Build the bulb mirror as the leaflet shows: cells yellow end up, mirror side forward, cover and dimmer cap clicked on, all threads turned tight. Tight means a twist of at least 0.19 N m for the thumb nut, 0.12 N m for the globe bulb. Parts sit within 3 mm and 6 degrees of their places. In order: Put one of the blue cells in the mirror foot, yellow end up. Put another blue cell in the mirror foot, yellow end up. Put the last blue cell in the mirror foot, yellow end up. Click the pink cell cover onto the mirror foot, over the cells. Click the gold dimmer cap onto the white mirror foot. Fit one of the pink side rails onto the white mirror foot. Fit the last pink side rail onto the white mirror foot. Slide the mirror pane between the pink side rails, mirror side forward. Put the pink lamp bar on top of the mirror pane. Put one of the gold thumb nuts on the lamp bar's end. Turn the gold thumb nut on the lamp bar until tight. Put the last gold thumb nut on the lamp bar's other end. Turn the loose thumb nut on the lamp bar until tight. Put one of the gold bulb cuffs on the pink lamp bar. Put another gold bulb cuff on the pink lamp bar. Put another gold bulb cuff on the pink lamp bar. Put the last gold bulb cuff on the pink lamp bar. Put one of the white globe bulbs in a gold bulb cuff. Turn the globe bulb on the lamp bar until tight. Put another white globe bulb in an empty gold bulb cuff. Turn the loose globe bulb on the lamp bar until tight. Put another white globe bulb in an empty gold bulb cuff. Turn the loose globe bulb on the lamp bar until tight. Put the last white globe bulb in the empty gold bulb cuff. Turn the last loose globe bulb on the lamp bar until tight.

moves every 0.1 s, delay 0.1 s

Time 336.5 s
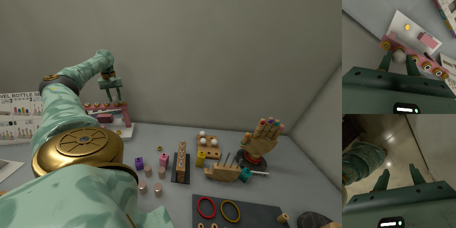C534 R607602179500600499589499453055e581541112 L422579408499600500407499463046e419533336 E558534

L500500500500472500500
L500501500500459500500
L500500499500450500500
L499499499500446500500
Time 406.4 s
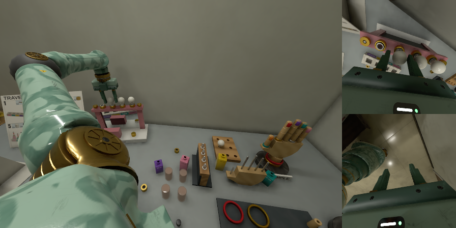C534 R607603179500600499589499453055e581541112 L418579402500600500597500526046e416518330 E558534

L500499499500443500500e502494499
L499499499500443500500e501497500
L500500500500444500500e499501500
L500500500500452500500
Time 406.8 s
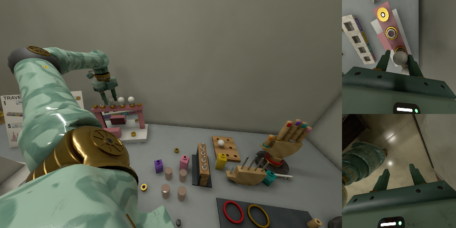C534 R607602179500600499589499453055e581541112 L418578402500600500543500590046e418514330 E558534

L500500500500464500500e501499501
L500499499500480500500
hold
hold
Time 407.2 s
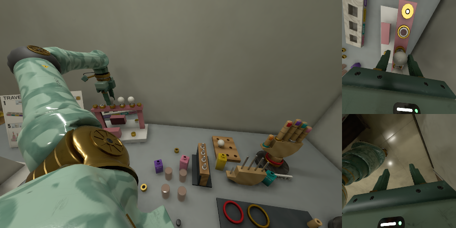C534 R607602179500600499589499453055e580541112 L418578402500600500499500600046e418514330 E558534

L499500500
L499500500500500500460
L500500500500500500460
L500500499499503500465
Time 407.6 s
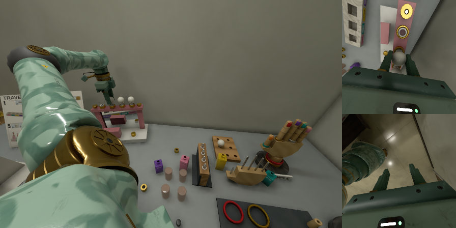C534 R607602178500600499589499453055e580541112 L418578402500600501499499600034e418514330 E558534

L500500498500515500500
L500500498500529500500
L500499499500541500500
L500499499500549500500
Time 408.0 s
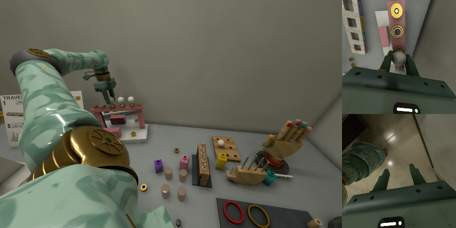C534 R607602178500600499589499453055e580541112 L418578403500600500528500596033e418516330 E558534

L500499499500553500500
L500499499501553500500
L500499499501553499500
L500498499500553499500
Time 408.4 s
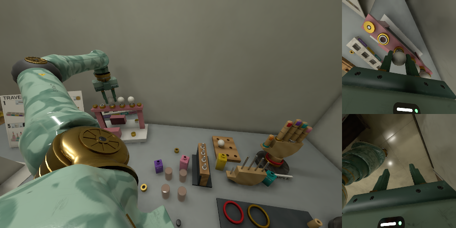C534 R607602178500600499589499453055e580541112 L418579403500600500588500548033e415520330 E558534

L500498499500553499500
L500498499500553500500
L500498499501553500500
L500498499501552500500
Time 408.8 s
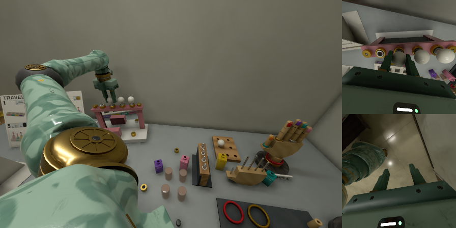C534 R607602178500600499589499453055e580541112 L418579403499600500595501470033e414525330 E558534

L500498499500552500500
L500498499500552500500
L500498499501553500500
L500498500500553500500
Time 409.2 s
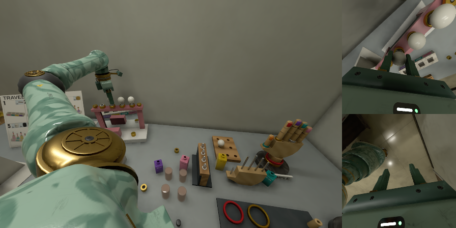C534 R607602178500600499589499453055e580541112 L418579403500600500546500411033e413529330 E558534

L499497500500553500500
L500497500501553500500
L500497500501552500500
L500497499501552500500
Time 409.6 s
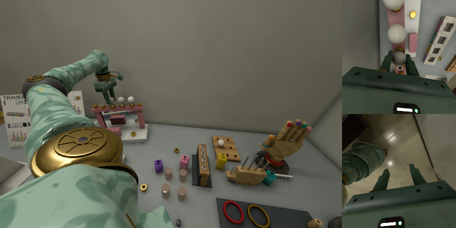C534 R607602178500600499589499453055e580541112 L418579402500600500468500405033e413532331 E558534

L500497499501552500500
L500497499500553499500
L500497499500553500500
L500497500501551500500
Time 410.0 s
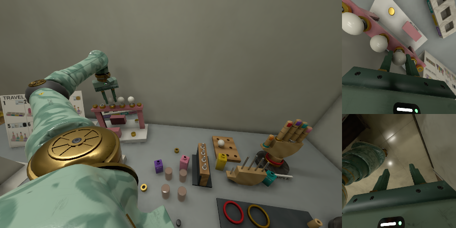C534 R607602178500600499589499453055e581541112 L418579402500600499410500456033e413535331 E558534

L500497500501545499500
L500497499501535500500
L500497499500520500500
hold
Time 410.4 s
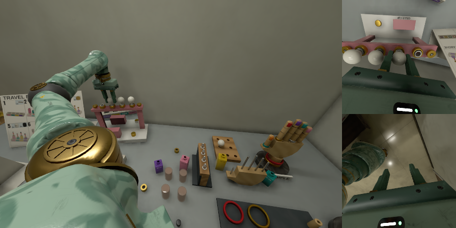C534 R607602178500600499589499453055e581541112 L418579402500600500401500514033e413537331 E558534

hold
L501497499500499499512
L501497499500497500500
L500498499500485500500
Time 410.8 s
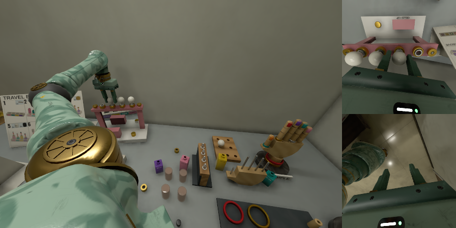C534 R607602179500600499589499453055e581541112 L418579402500600500401500516046e413537331 E558534

L499500500500471500500
L499500500500457500500e499496499
L499500499500447500500
L500500499500443500500
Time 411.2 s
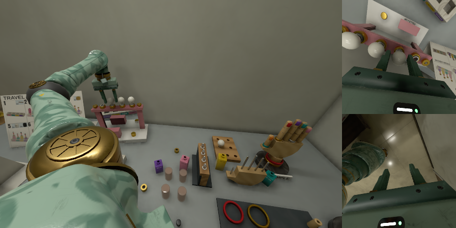C534 R607603179500600499589499453055e581541112 L418579402500600500406500466045e413536331 E558534

L500500499499443500500
L499500499499443499500
L499500500500442500500e500492498
L500499499500442500500
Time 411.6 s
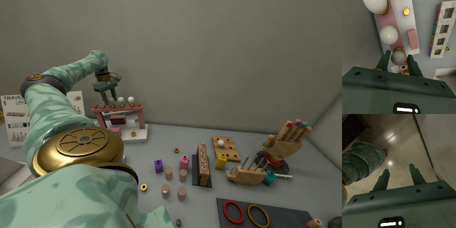C534 R607603179500600499589499453055e581541112 L418579402500600500465500406045e413531331 E558534

L500499499500443500500
L500500499499443500500
L500500499499443500500
L500500500500442500500e502490500
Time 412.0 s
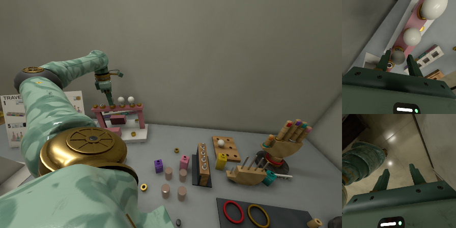C534 R607602179500600499589499453055e580541112 L418579402500600500549500413045e413526330 E558534

L500499500500442500500
L500500499499442500500
L499500499499443500500
L499500500500443500500
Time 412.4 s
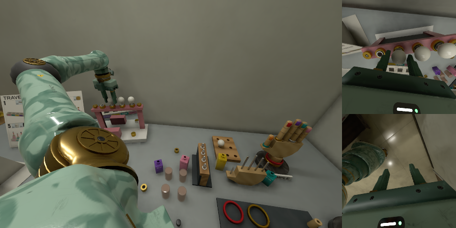C534 R607602179500600499589499453055e580541112 L418579402500600499598500482045e415521330 E558534

L500499500500443500500
L500499499500443500500
L500500500500442500500e503492500
L500500500500443500500e500499500
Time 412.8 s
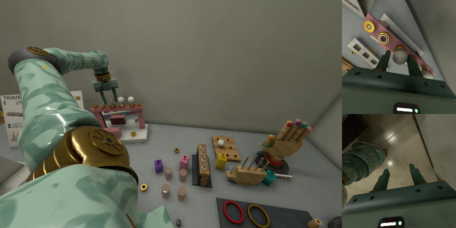C534 R607602179500600499589499453055e580541112 L418579402500600500577500563045e418515330 E558534

L499500500500445500500e500500500
L499500500500453500500e500500500
L500499500500463500500e500500500
L500499499500479500500
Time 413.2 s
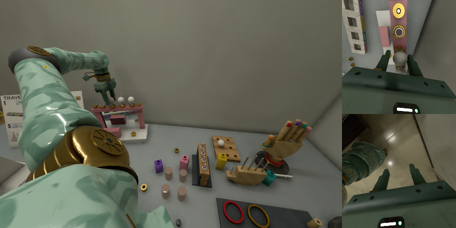C534 R607603179500600499589499453055e581541112 L418579402500600500513500599045e418514330 E558534

hold
hold
L500500500
L500500500500500500460
L500500500500500500460
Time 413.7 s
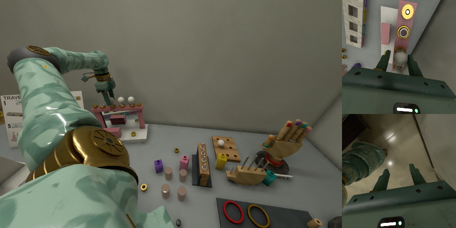C534 R607603179500600499589499453055e581541112 L418579402500600500501500600045e418514330 E558534

L500500500500503500460
L500500498499515500490
L500499498500527500490
L500499498500538499490
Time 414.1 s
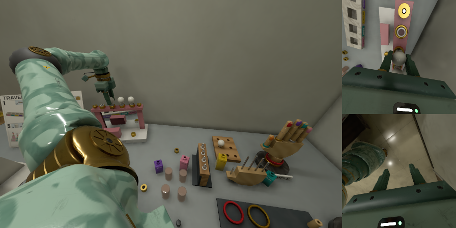C534 R607602178500600499589499453055e581541112 L418579402500600500510500600034e418515330 E558534

L500499499500547499500
L500499499501550500500
L500498499501551500500
L500498499501551499500
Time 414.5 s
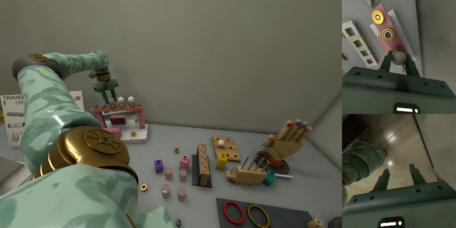C534 R607602179500600499589499453055e581541112 L418579403500600500568501574034e416519331 E558534

L500498499500550499500
L500498499500550500500
L500498499501550500500
L500498499500550500500
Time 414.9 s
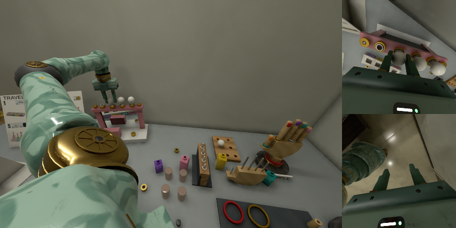C534 R607602179500600499589499453055e581541112 L418579403499600500600501507034e415523331 E558534

L500498499500550500500
L499498500500550499500
L500497500500550500500
L500498500501550500500
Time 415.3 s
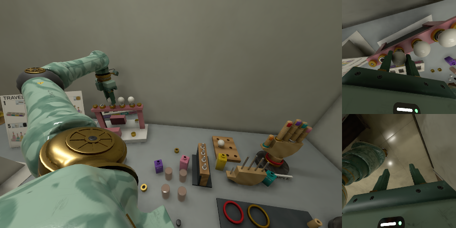C534 R607602179500600499589499453055e580541112 L418579403499600500577500436034e414527331 E558534

L500498500501550499500
L500498500501549500500
L500498500501548500500
L500497500500542500500
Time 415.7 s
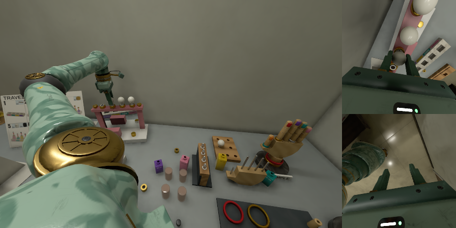C534 R607602179500600499589499453055e581541112 L418580403500600500513500401034e413531331 E558534

L500497500500534500500
L500497500501528500500
L500497500500524500500
L500497500500516500500
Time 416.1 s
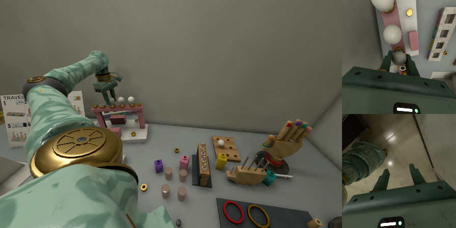C534 R607602179500600499589499453055e581541112 L418580402500600500459500409034e413533331 E558534

L500497499501510500500
L500497499500508500500
L500497499500507500500
L500497499501507500500
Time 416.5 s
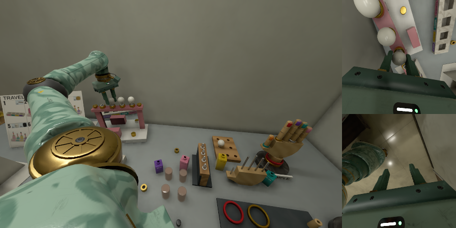C534 R607602178500600499589499453055e581541112 L418580402500600500442500418034e413533331 E558534

L500497500500507500500
L500497500500508500500
L500499499501498500500
hold
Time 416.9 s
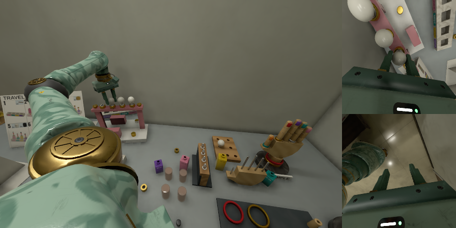C534 R607602179500600499589499453055e581541112 L418580402500600500434500425034e413534331 E558534

L500499499500498500500
hold
hold
L500499499500507500500
L500499499500513500500
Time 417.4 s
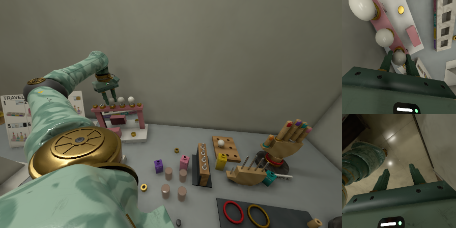C534 R607603179500600499589499453055e581541112 L418580402500600500437500422034e413534331 E558534

L500499499500510500500
hold
hold
L500499499500500500516
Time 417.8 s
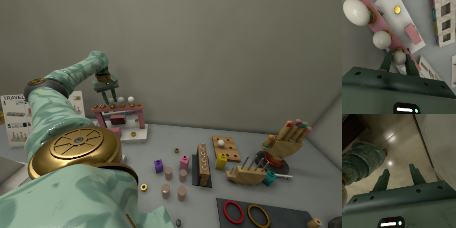C534 R607602179500600499589499453055e581541112 L418580402500600500428500431034e413534331 E558534

hold
hold
hold
L500498500
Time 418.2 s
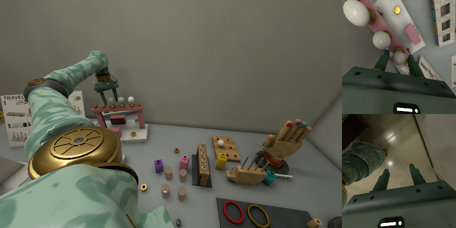C534 R607603179500600499589499453055e581541112 L418580402500600500428500431050e413534331 E558534

L500490500
L500481500
L500475500
L502473499
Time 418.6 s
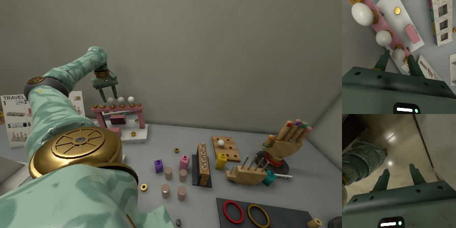C534 R607603179500600499589499453055e581541112 L418574402500600500428500431050e413533331 E558534

L516476495
L532481492
L544489489
L552497487e501498500
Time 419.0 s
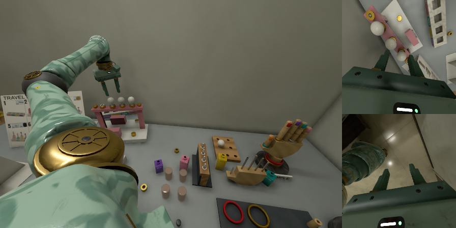C534 R607603179500600499589499453055e581541112 L428564400500600500428500431050e414529332 E558534

L554501486
L555503487
L555506487
L554510486
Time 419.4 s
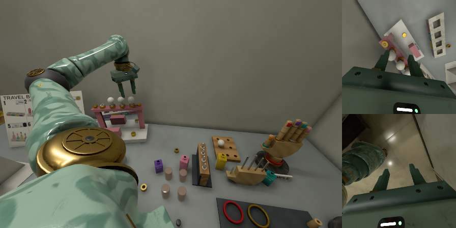C534 R607602179500600499589499453055e581541112 L451565395499600501428500431050e416528333 E558534

L553514486
L552517487
L551520488
L551521488
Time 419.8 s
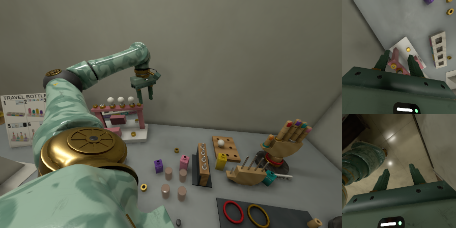C534 R607602179500600499589499453055e580541112 L473571389499600501428500431050e422530338 E558534

L550521488
L550521487
L550521487
L550520488
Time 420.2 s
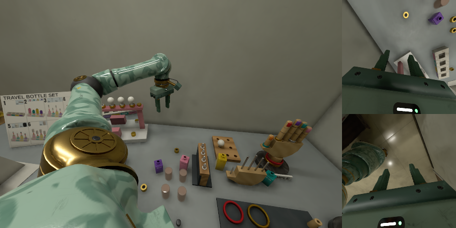C534 R607602179500600499589499453055e580541112 L496581384500600500428500431050e433537346 E558534

L550520488e536518514
L550520488
L549520488
L549521488
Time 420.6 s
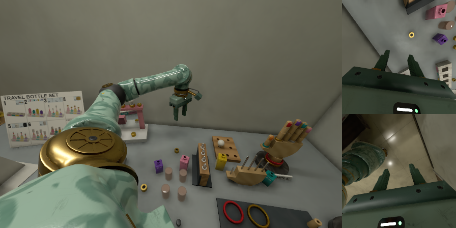C534 R607603179500600499589499453055e581541112 L517590378500600500428500431050e449545352 E558534

L550521488
L550521488
L549521488
L549521488
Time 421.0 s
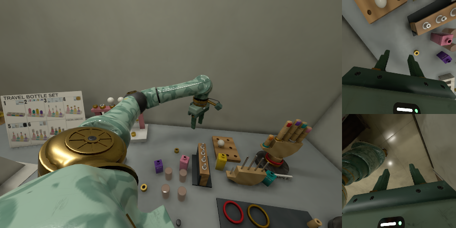C534 R607603179500600499589499453055e580541112 L539600373500600500428500431050e468553354 E558534

L550521488
L549520489
L546519490
L541517490
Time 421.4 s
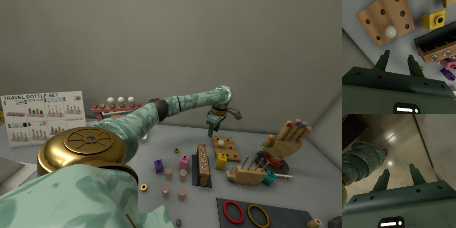C534 R607603179500600499589499453055e580541112 L561609368499600499428499431050e489560350 E558534

L530513493
L520508496
L509504499
L502501500
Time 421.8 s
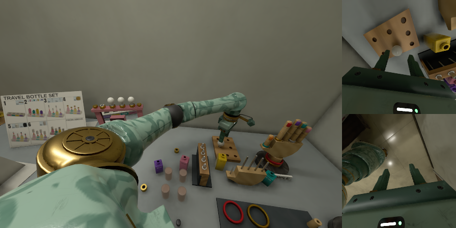C534 R607603179500600499589499453055e580541112 L573614365499600500428499431050e504562344 E558534

hold
hold
hold
L499506503
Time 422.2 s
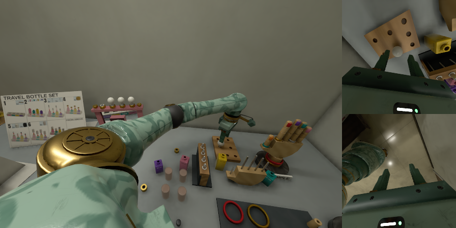C534 R607603179500600499589499453055e580541112 L573614365500600500428500431050e504562344 E558534

L498513506
L498516506
L498516504500499500500
L499516501
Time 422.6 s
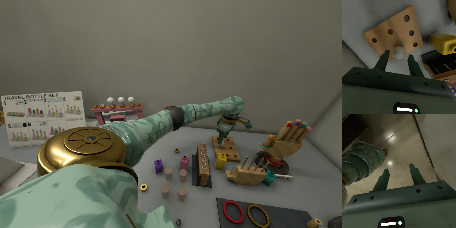C534 R607603179500600499589499453055e580541112 L572620367500600500428500431050e504564343 E558534

L500516500
L500514500
L500511499500500499500
L499506500
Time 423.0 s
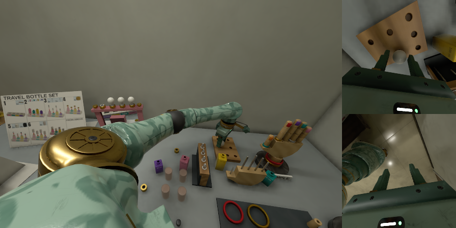C534 R607603179500600499589499453055e580541112 L572627367500600500428500430050e505567341 E558534

hold
hold
hold
L500499500500500500460
L500499500500500500460
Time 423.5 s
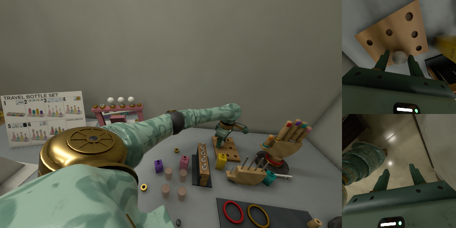C534 R607603179500600499589499453055e580541112 L572628367500600500428500430050e505567341 E558534

L500499499500500500460
L500500499500500500490
L500500500500500500490
L500499500500500500490
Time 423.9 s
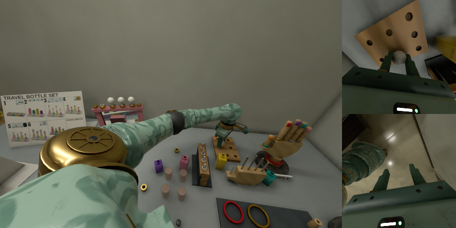C534 R607603179500600499589499453055e581541112 L572628367500600500428500430034e505567341 E558534

L500494500
L499486500
L497477500500499500500
L492470501500496500500
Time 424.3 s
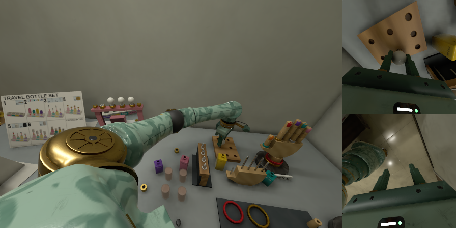C534 R607603179500600499589500453055e580541112 L572624367500600500428500430033e504566342 E558534

L480469504499488500500
L464473507499478500500
L453478509499472501500
L449479510499469501500
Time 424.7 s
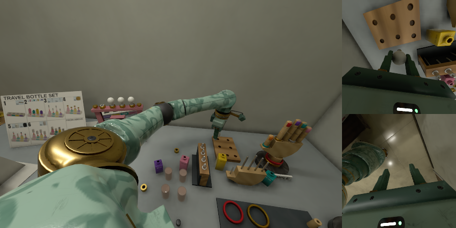C534 R607603179500600499589500453055e580541112 L561612369501600501447501415033e494562348 E558534

L449479510499469501500
L449480510498469501500
L450480510498469501500
L450479510499468501500
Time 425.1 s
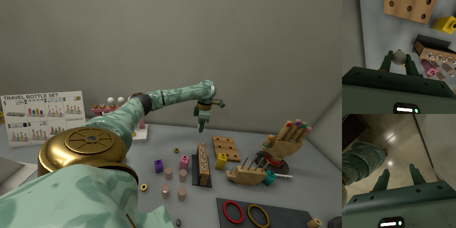C534 R607603179500600499589500453055e580541112 L540603374501600500490500400033e473555354 E558534

L450479510499469501500
L449479510499469501500
L449479510499469501500
L449479511499469500500
